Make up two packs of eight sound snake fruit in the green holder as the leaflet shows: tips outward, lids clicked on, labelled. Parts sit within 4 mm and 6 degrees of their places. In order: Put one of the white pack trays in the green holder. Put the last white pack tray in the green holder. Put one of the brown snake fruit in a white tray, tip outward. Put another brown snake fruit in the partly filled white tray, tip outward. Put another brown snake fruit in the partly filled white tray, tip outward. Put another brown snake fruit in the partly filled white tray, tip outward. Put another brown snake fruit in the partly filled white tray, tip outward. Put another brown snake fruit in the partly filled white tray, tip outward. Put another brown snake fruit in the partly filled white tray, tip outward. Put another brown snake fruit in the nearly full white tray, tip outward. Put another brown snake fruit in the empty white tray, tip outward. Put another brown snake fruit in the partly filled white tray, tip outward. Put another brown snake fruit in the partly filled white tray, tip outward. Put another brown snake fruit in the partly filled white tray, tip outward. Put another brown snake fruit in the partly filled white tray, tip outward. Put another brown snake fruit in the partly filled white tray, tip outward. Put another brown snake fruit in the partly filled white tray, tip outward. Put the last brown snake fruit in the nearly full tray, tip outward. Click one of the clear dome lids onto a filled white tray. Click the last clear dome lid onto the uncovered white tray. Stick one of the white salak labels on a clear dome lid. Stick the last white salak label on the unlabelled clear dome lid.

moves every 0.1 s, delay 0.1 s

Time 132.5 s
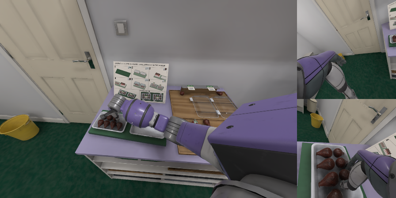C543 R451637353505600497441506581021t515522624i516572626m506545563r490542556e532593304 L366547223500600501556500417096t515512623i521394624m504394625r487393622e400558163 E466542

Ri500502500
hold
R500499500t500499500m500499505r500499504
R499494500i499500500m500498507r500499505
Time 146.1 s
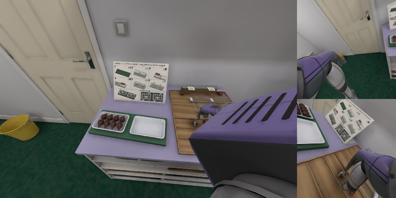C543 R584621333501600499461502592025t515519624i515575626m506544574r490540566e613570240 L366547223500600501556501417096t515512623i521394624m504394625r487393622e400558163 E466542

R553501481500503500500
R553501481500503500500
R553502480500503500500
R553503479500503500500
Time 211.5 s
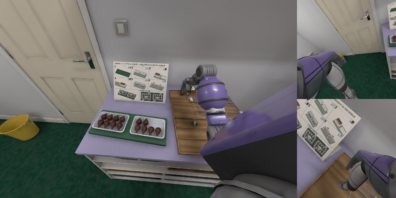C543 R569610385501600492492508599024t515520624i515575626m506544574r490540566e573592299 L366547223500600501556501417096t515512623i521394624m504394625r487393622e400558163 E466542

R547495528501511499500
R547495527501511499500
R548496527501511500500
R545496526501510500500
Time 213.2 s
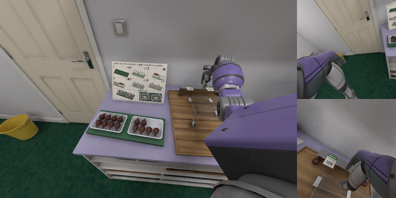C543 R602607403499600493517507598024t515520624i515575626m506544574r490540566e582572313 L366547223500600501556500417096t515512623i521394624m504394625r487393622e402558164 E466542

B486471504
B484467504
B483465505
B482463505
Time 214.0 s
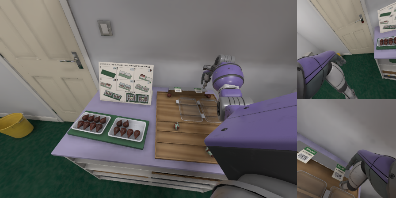C543 R601607403499600493517507598024t515520624i515575626m506544574r490540566e582572313 L366547223500600501556501417096t515512623i521394624m504394625r487393622e402558164 E466542

B483465504
B484467504
B486470504
B487475503
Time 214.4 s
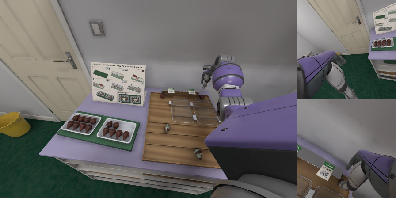C543 R601607403499600493517507598024t515520624i515575626m506544574r490540566e581572313 L366547223500600501556501417096t515512623i521394624m504394625r487393622e401558164 E466542

R498499500 B489478503
B491483502
B494487502
B497493501
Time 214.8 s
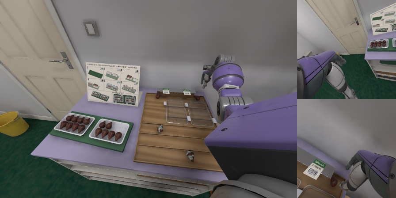C543 R601607403499600493517507598024t515520624i515575626m506544574r490540566e580572313 L366547223500600501556501417096t515512623i521394624m504394625r487393622e400558163 E466542

hold
hold
hold
hold
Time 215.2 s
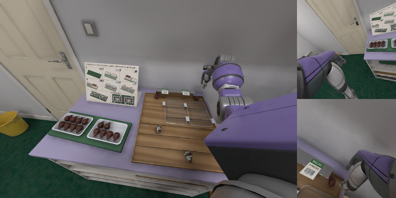C543 R601607403499600493517507598024t515520624i515575626m506544574r490540566e580572313 L366547223500600501556500417096t515512623i521394624m504394625r487393622e400558164 E466542

hold
hold
hold
R500502500 L500502500
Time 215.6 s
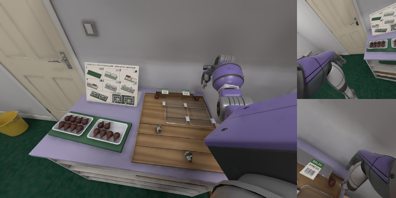C543 R601607403499600493517507598024t515520624i515575626m506544574r490540566e580572313 L366547223500600501556500417096t515512623i521394624m504394625r487393622e400558163 E466542

R501509499e502508499 L500509501e499508502
R501519499499500499500e505518499 L499518501499500499500e497518505
R500525499e506525499 L499524501e496526506
R500526500e505526499 L500525500e498529506
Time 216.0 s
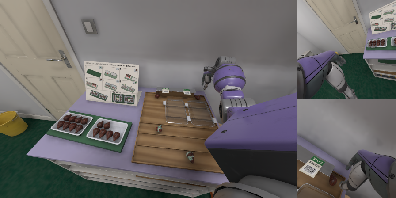C543 R603608400500600491517508598024t515520624i515575626m506544574r490540566e583573310 L367548221501600499556499417096t515512623i521394624m504394625r487393622e400559163 E466542

R500522500e504524499 L501523499e499528505
R500519500e504521500 L501520499e498524504
R500515501e505519500 L500516500e497520503
R499511501501500501500e506518500 L500512500501500501500e496516502
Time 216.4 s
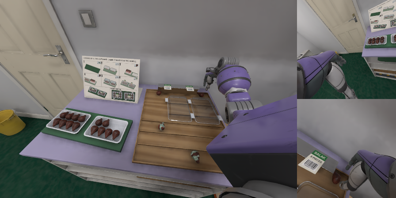C543 R605607398500600492517508598024t515520624i515575626m506544574r490540566e586572307 L369548218501600500556499417096t515512623i521394624m504394625r487393622e402560162 E466542

R499504501e505510500 L500504499e497508501
Le499501500
hold
hold
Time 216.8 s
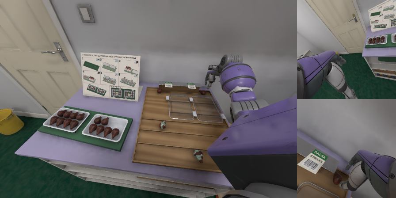C543 R605605397499600493517507598024t515520624i515575626m506544574r490540566e588571306 L369545217500600501556501417096t515512623i521394624m504394625r487393622e401558161 E466542

R500501500
Rt500497500i500503500
R498501502t500496500
R497502503500499501500
hold
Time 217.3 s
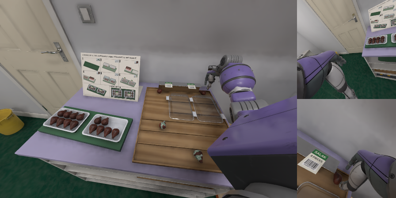C543 R605605398499600493517507598028t515517624i515577626m506544574r490540566e588571307 L369545217500600501556501417096t515512623i521394624m504394625r487393622e401558161 E466542

hold
R500501500
R500509500
R500518500500499500500
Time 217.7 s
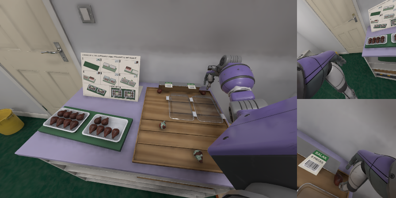C543 R604605398498600493516507598029t515516624i515578626m506544574r490540566e587571307 L369545217500600501556501417096t515512623i521394624m504394625r487393622e401559161 E466542

R500524500500498500500
R500523500501498500500
R500519500
R500515500
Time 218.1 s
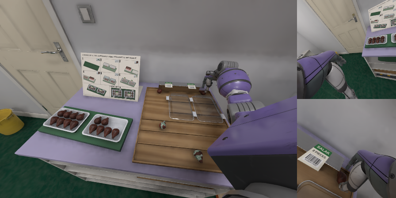C543 R604615398499600493514507599029t515516624i515578626m506544574r490540566e586574306 L369545217500600501556501417096t515512623i521394624m504394625r487393622e401559161 E466542

R500512500
R500511500
R500507500
hold
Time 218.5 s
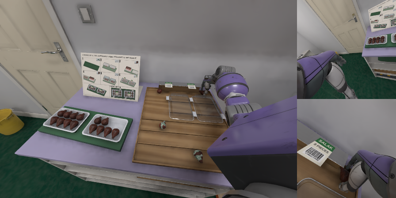C543 R604620398499600493514507599029t515516624i515578626m506544574r490540566e585575306 L369545217500600501556501417096t515512623i521394624m504394625r487393622e401559161 E466542

hold
Rt500504500i500497500
Rt500506500i500495500
Rt500506500i500495500
Rt500505500i500495500
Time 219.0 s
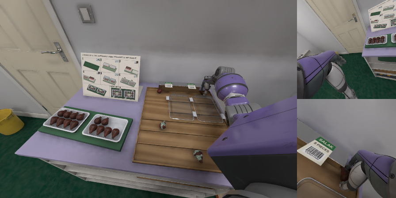C543 R604620398499600493514507599023t515521624i515574626m506544574r490540566e585575306 L369545217500600501556501417096t515512623i521394624m504394625r487393622e401559161 E466542

Rt500504500i500494500
Rt499500500i500498500
Rt500504499i500495499m500500499r500500499
Rt501509498i501491498m500500497r500500497
